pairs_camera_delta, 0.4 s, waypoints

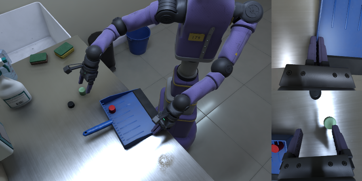R -235 -20 953, -36 75 56, -60 -64 47, 58. L 81 173 887, -54 71 45, -50 -70 51, 3. Camera 843, 0 -59 -81

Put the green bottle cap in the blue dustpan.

R: position x=-19 y=-5 z=+16 rotation rx=+0.1 ry=-0.5 rz=+1.0 | L: position x=+0 y=+0 z=+0 rotation rx=+0.0 ry=+0.1 rz=-0.1 grip=-3
